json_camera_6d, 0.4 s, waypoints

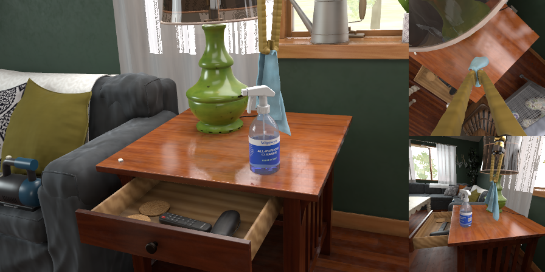R 211 -290 1440, 2 95 31, 93 -14 35, 4. Camera 1188, -7 -94 -33
{"arm": {"position": [0.211, -0.290, 1.440], "rotation": [-0.372, -0.280, 0.885, 0.928, -0.136, 0.348], "gripper": 0.004}}

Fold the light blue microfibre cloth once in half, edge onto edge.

{"arm": {"position": [0.190, -0.300, 1.425], "rotation": [-0.388, -0.272, 0.880, 0.922, -0.122, 0.369], "gripper": 0.000}}
